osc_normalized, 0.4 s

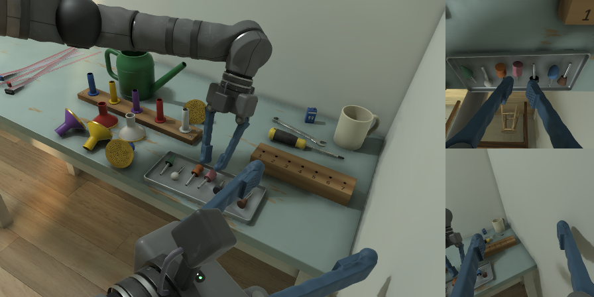R 555 -266 1096, 94 33 -11, 33 -94 -4, 124. L 605 84 864, -33 -25 -91, 52 -85 5, 23. Camera 380 -441 1359, 33 71 -63, 93 -37 7

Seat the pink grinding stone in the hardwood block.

[0.000, 0.000, 0.000, 0.000, 0.000, 0.000, -1.00, 0.018, 0.005, -0.041, -0.001, 0.049, 0.049, 0.63]
